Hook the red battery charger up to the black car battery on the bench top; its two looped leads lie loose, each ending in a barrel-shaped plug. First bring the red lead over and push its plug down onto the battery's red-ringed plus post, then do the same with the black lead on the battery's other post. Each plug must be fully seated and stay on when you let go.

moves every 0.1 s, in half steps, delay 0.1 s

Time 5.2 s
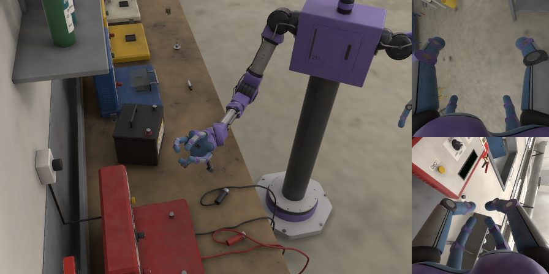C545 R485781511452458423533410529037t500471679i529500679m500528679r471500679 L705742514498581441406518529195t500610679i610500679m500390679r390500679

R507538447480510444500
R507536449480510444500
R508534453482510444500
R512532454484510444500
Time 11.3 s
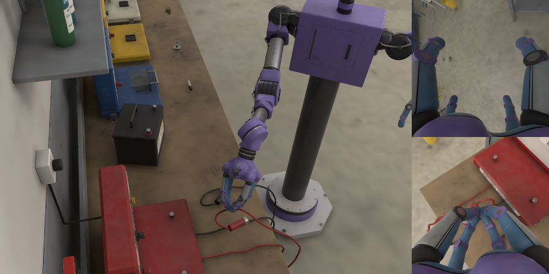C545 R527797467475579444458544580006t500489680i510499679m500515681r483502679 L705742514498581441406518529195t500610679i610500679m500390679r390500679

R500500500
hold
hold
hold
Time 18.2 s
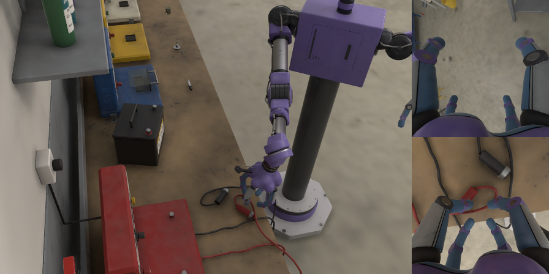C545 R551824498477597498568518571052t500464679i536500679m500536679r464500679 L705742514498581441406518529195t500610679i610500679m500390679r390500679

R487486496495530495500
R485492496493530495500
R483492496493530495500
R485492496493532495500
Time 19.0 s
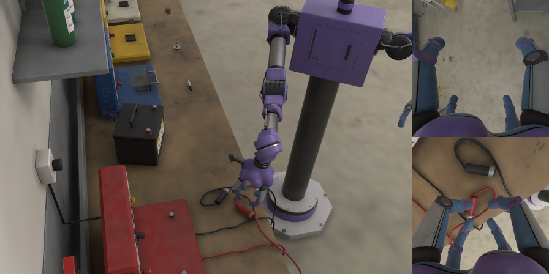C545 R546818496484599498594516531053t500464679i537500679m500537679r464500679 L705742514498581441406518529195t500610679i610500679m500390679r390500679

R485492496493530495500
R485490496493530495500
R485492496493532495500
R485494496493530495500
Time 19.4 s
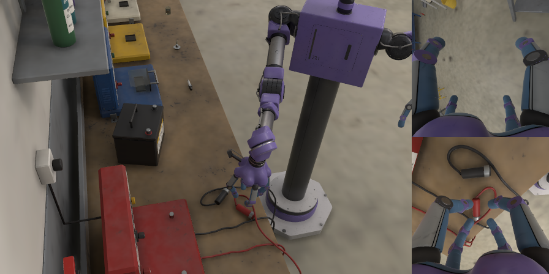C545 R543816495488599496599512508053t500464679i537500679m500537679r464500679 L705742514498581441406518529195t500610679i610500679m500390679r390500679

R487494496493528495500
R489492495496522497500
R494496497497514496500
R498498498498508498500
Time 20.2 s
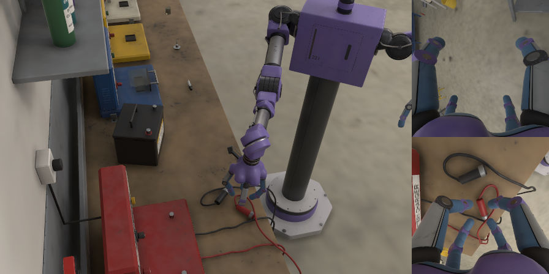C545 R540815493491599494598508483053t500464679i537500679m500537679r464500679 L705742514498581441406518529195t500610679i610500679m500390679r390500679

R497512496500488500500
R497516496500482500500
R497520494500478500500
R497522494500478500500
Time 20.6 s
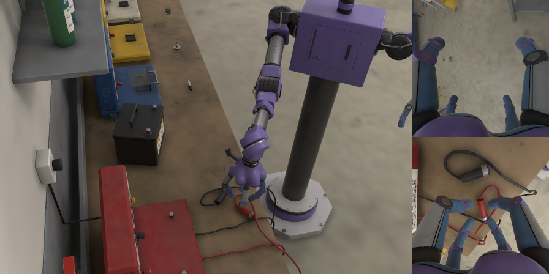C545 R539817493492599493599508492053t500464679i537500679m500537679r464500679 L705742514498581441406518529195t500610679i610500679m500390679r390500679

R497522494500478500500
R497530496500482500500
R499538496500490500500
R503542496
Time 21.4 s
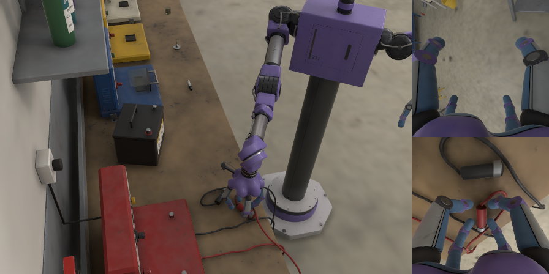C545 R540830491493599492599508510053t500464679i537500679m500537679r463500679 L705742514498581441406518529195t500610679i610500679m500390679r390500679

R505512493500500500500t500505500i494500500m499495500r505500500
R503510496t500505500i494500500m499495500r505500500
R501510496t500505500i494500500m498496500r505500500
R500510498t500505500i494500500m498496500r505500500
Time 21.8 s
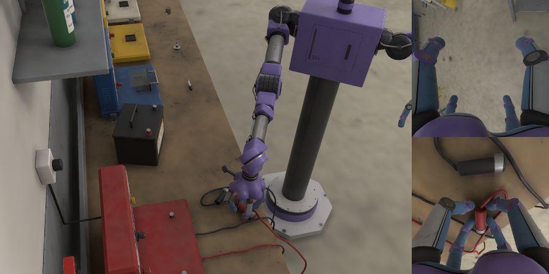C545 R541832490494600492599507510041t500470679i531500679m502531679r469500679 L705742514498581441406518529195t500610679i610500679m500390679r390500679

R500510498t500505500i495500500m498496500r501500500
R500512500t500506500i495500500m498499500r499500500
Rt500505498i493500497m498494498r508500497
Rt500509495i487500494m498486494r516500494
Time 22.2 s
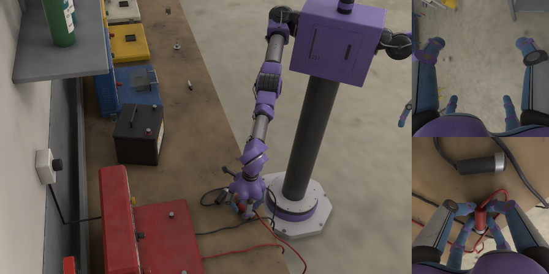C545 R541833489494600492599507510033t500475680i525500679m502528679r471500679 L705742514498581441406518529195t500610679i610500679m500390679r390500679

Rt500513493i482500491m498481491r522500490
Rt500511494
Rt500505497i492500496m498489495r512503494
R500498498t500502499i496500498
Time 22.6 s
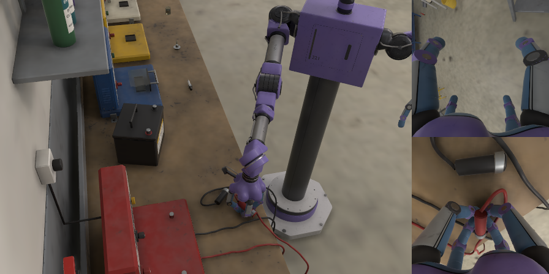C545 R541834489494600492599507510008t500487674i510500672m501514673r488499672 L705742514498581441406518529195t500610679i610500679m500390679r390500679

hold
Rm500495498
R500496500t500495505i507500507m500507506r493500506
R500482500t500496505m500506506
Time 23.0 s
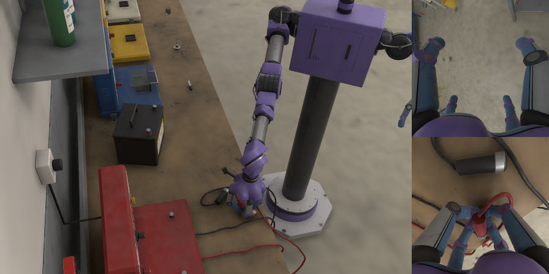C545 R541834489493599492599507510007t500487674i509500672m500513673r489500672 L705742514498581441406518529195t500610679i610500679m500390679r390500679

R498462502t500498504i505500506m500504505r495500506
R491440509t500503501i498500502m500498502r501500502
R488432518t500505500i495500500m500495500r498500500
R488442518t500505500i494500499m499494499
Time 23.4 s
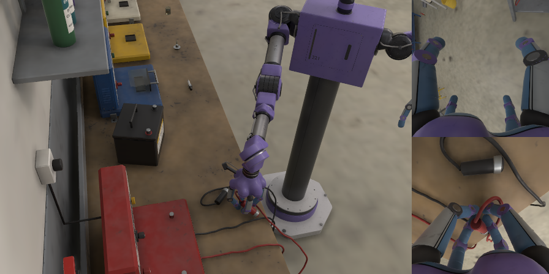C545 R541827490493599492599508510016t500484679i516500679m501519679r482500680 L705742514498581441406518529195t500610679i610500679m500390679r390500679

R493470511t500505500i494500500m499493499
Rt500505500i495500500m499494500
Rt500506500i493500501m499494500
Rt500507499i491499500m500492499
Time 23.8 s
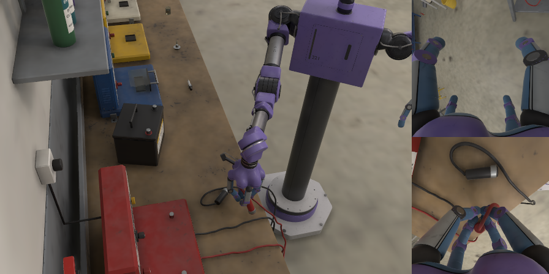C545 R539819492493599492599508510006t500488680i511501680m500514680r480499679 L705742514498581441406518529195t500610679i610500679m500390679r390500679

R500500500t500509499m500490499
Ri491499497m500489499
Rt500510497i491499496m501488497r502501499
Rt500513493i482499492m502484491r509501496
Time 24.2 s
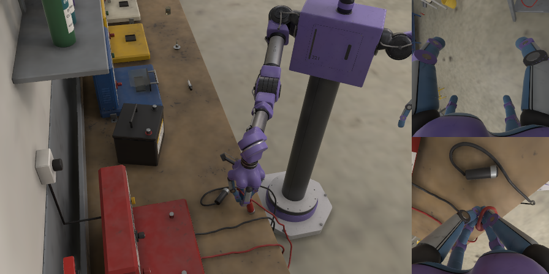C545 R539819492493599492599507510001t500490683i510501684m498512683r480499679 L705742514498581441406518529195t500610679i610500679m500390679r390500679

Rt500517490i475498487m503478486r516500492
Rt500519489i471498484m504477485r517500491
hold
hold
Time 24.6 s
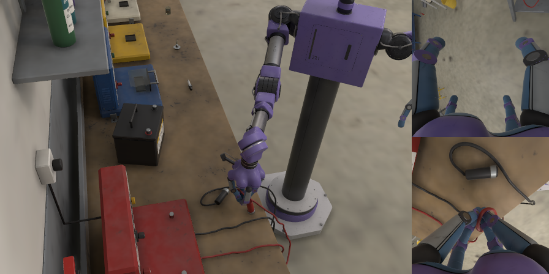C545 R539819492493599492599507510000t500493682i509504683m496508682r485499676 L705742514498581441406518529195t500610679i610500679m500390679r390500679

hold
hold
hold
hold
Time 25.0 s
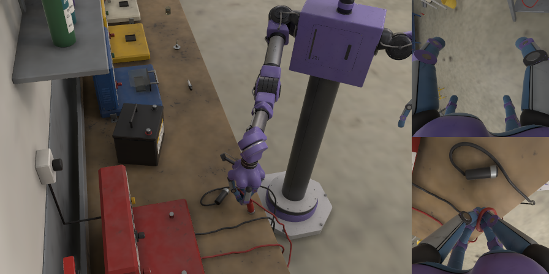C545 R539819492493599492599507510000t500493682i509504683m496508682r486499676 L705742514498581441406518529195t500610679i610500679m500390679r390500679

hold
hold
hold
hold
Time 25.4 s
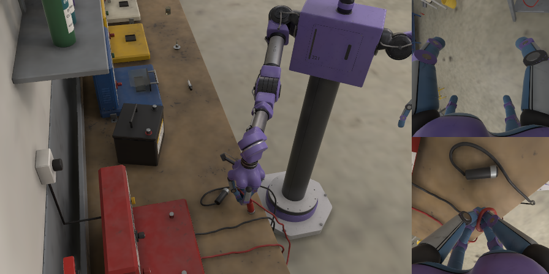C545 R539819492493599492599507510000t500493682i509504683m496508682r486499676 L705742514498581441406518529195t500610679i610500679m500390679r390500679

hold
hold
hold
hold
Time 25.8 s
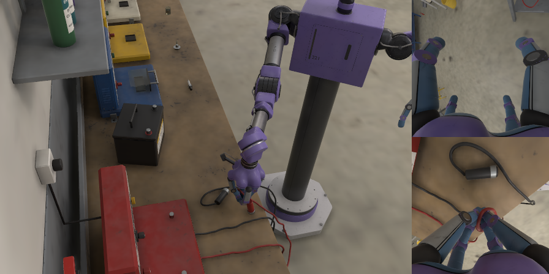C545 R539819492493599492599507510000t500493682i509504683m496508682r486499676 L705742514498581441406518529195t500610679i610500679m500390679r390500679

hold
hold
hold
hold
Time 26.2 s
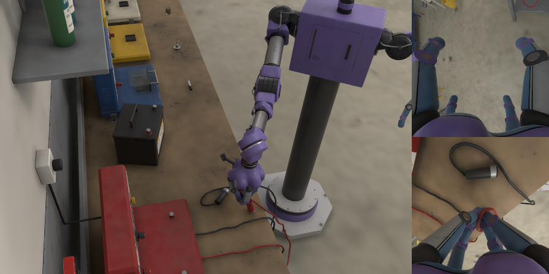C545 R539819492493599492599507510000t500493682i509504683m496508682r486499676 L705742514498581441406518529195t500610679i610500679m500390679r390500679

hold
hold
hold
hold
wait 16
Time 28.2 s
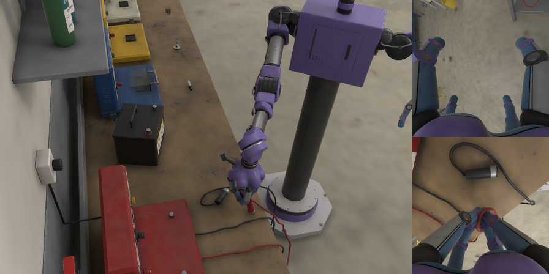C545 R539819492493599492599507510000t500493682i509504683m496508682r486499676 L705742514498581441406518529195t500610679i610500679m500390679r390500679

hold
hold
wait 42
R498510502
R495518507
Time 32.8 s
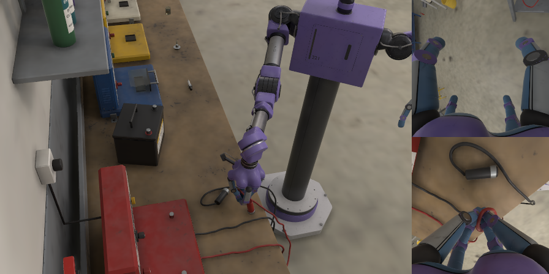C545 R539819492493599492599507510000t500493682i509504683m496508682r486499676 L705742514498581441406518529195t500610679i610500679m500390679r390500679

R493524509
R495524509
R497526508
R497524508
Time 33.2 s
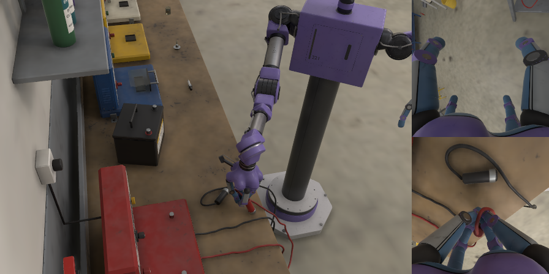C545 R538824494493599492599507510000t500493682i509504683m496508682r486499676 L705742514498581441406518529195t500610679i610500679m500390679r390500679

R498524512
R498522512
R500520512
R499518510
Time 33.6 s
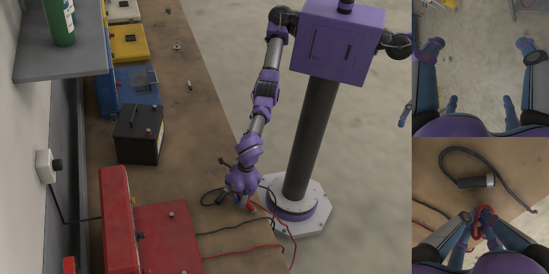C545 R537829497493599492599507510000t500493682i509504683m496508682r486499676 L705742514498581441406518529195t500610679i610500679m500390679r390500679

R501510506
R500504502
hold
hold
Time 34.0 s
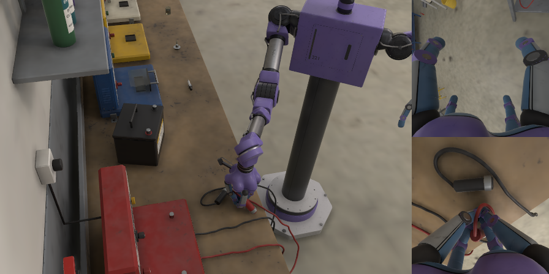C545 R537831498493599492599507510000t500493682i509504683m496508682r486499676 L705742514498581441406518529195t500610679i610500679m500390679r390500679

hold
hold
hold
hold
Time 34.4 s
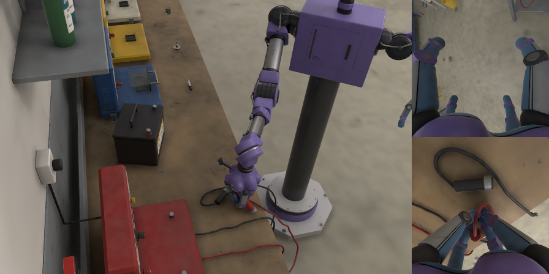C545 R537831498493599492599507510000t500493682i509504683m496508682r486499676 L705742514498581441406518529195t500610679i610500679m500390679r390500679

hold
hold
hold
hold
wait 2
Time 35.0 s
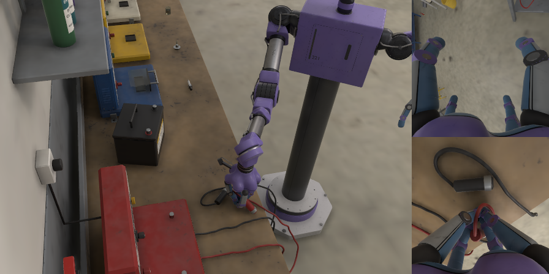C545 R537831498493599492599507510000t500493682i509504683m496508682r486499676 L705742514498581441406518529195t500610679i610500679m500390679r390500679

hold
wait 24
R500500500500498500500t500513492i477496488m504481488r509501494
R500500498500496500500t500497497i497496496m504501496r497501499
R498502498500494500500t500478498i519496497m504521497r483501502
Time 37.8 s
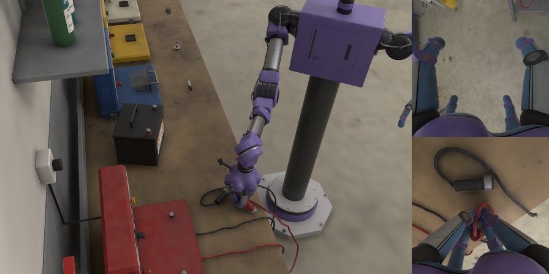C545 R537831498493599492599507511000t500493681i509504683m496508682r486499676 L705742514498581441406518529195t500610679i610500679m500390679r390500679

R498502498500494500500t500474499i525497495m504528498r478502503
R498500500500494500500i520499496
R500500500500494500500t500488499i517500499
R500502498500494500500
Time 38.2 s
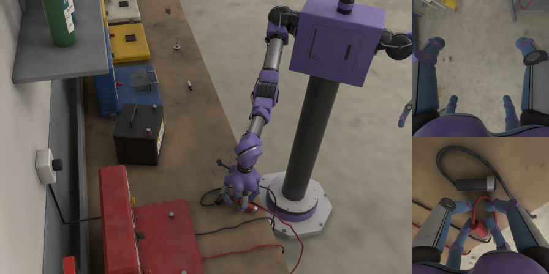C545 R537831497494599492599507516046t500467680i529500678m500533679r465500678 L705742514498581441406518529195t500610679i610500679m500390679r390500679

R498502498502494500500t500497499
R498500498502494500500
R498500500500494498500
hold
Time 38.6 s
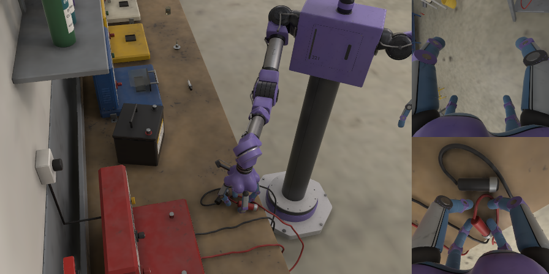C545 R537831497494600493598507520053t500463679i536500679m500536679r463500679 L705742514498581441406518529195t500610679i610500679m500390679r390500679

R498500498500496500500
R500502498500494500500
R500500498500494500500
R498500498500494500500
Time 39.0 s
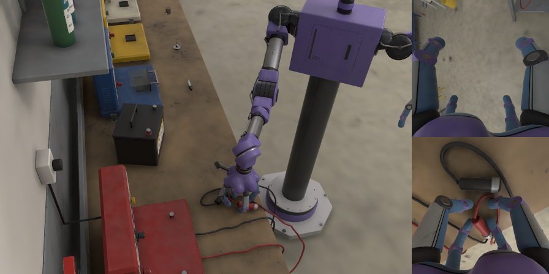C545 R537832497495600492597506524053t500463679i536500679m500537679r463500679 L705742514498581441406518529195t500610679i610500679m500390679r390500679

R498500498500494500500
hold
hold
hold
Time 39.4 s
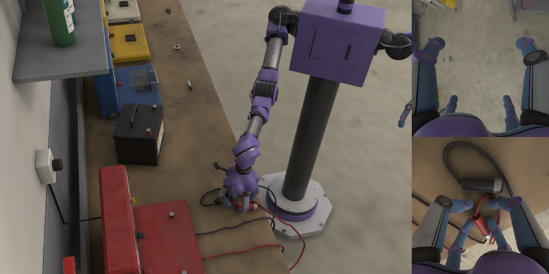C545 R536832497496600492596506527053t500463679i536500679m500537679r463500679 L705742514498581441406518529195t500610679i610500679m500390679r390500679

hold
hold
hold
hold
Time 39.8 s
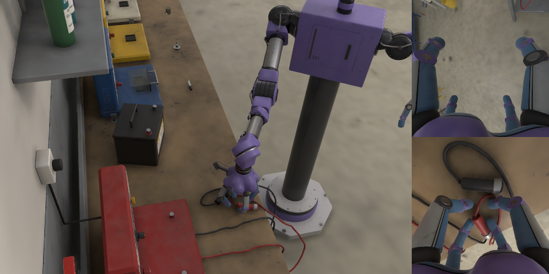C545 R536832497496600492596506527053t500463679i536500679m500537679r463500679 L705742514498581441406518529195t500610679i610500679m500390679r390500679

hold
hold
hold
R502500498500494500500
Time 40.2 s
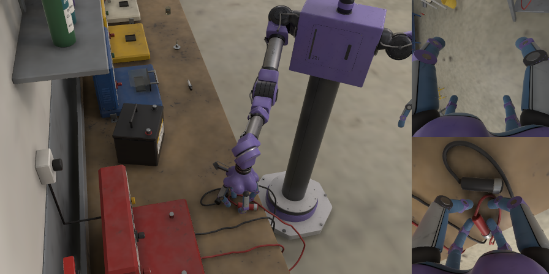C545 R536832497496600492596506527053t500463679i536500679m500537679r463500679 L705742514498581441406518529195t500610679i610500679m500390679r390500679

R503500496502486500500
R507498493502480500500
R509498491500476500500
R509500491500472498500
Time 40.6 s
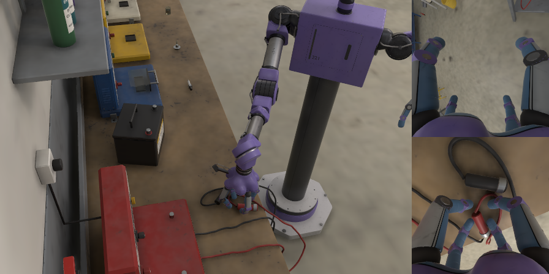C545 R538832496497600493592506538053t500463679i536500679m500537679r463500679 L705742514498581441406518529195t500610679i610500679m500390679r390500679

R509498491502472498500
R509498491502472500500
R511500490500472500500
R515500490500476500500
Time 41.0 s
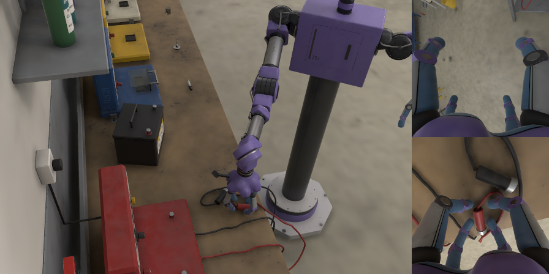C545 R540831494499600493582505557053t500463679i536500679m500537679r463500679 L705742514498581441406518529195t500610679i610500679m500390679r390500679

R517502494500482500500
R518502496500490500500
R516502498
R510500499
